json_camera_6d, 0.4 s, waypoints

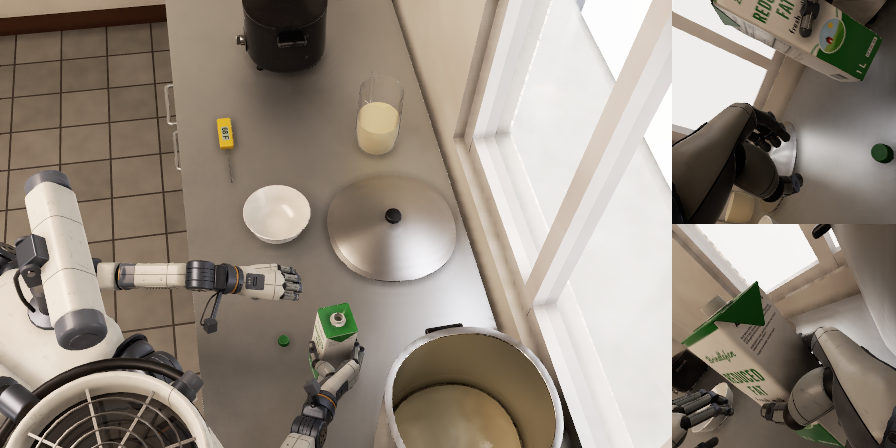R -12 252 1769, -30 -61 73, 95 -21 22, 61, tips 17 10 125, 20 87 125, 3 86 126, -13 86 122, -28 88 110. L -121 157 1870, 32 18 93, -94 1 33, 43, tips 15 -18 125, 21 -76 125, 4 -76 125, -12 -77 122, -27 -79 109. Camera 1764, 4 -57 -82
{"right": {"position": [-0.012, 0.252, 1.769], "rotation": [-0.021, -0.761, -0.648, 0.954, -0.210, 0.215], "gripper": 0.061, "thumb": [0.017, 0.010, 0.125], "index": [0.020, 0.087, 0.125], "middle": [0.003, 0.086, 0.126], "ring": [-0.013, 0.086, 0.122], "little": [-0.028, 0.088, 0.110]}, "left": {"position": [-0.121, 0.157, 1.870], "rotation": [-0.051, 0.983, -0.176, -0.945, 0.010, 0.328], "gripper": 0.043, "thumb": [0.015, -0.018, 0.125], "index": [0.021, -0.076, 0.125], "middle": [0.004, -0.076, 0.125], "ring": [-0.012, -0.077, 0.122], "little": [-0.027, -0.079, 0.109]}}

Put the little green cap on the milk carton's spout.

{"right": {"position": [-0.013, 0.252, 1.767], "rotation": [-0.022, -0.762, -0.647, 0.954, -0.211, 0.215], "gripper": 0.047, "thumb": [0.021, 0.058, 0.111], "index": [0.021, 0.058, 0.121], "middle": [0.004, 0.070, 0.123], "ring": [-0.013, 0.083, 0.122], "little": [-0.028, 0.088, 0.110]}, "left": {"position": [-0.144, 0.210, 1.906], "rotation": [0.139, 0.867, -0.479, -0.989, 0.146, -0.022], "gripper": 0.044, "thumb": [0.015, -0.017, 0.124], "index": [0.021, -0.076, 0.126], "middle": [0.004, -0.076, 0.125], "ring": [-0.012, -0.077, 0.122], "little": [-0.027, -0.079, 0.109]}}
